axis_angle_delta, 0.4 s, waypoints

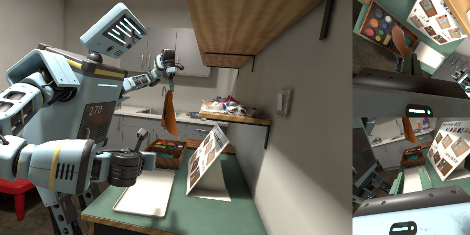R 407 -229 1020, -9 98 -17, 100 9 1, 39. L 374 301 1247, 22 -9 -97, 38 -91 17, 2. Base. Camera 613 -847 1259, -17 97 -15, 98 18 9

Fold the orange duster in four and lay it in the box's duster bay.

right position: 0.0 0.0 0.0
left position: 0.6 -6.9 -1.4; rotation: -0.76 0.14 0.64 4.7; gripper: 0.6
base: 0.0 0.0 0.0
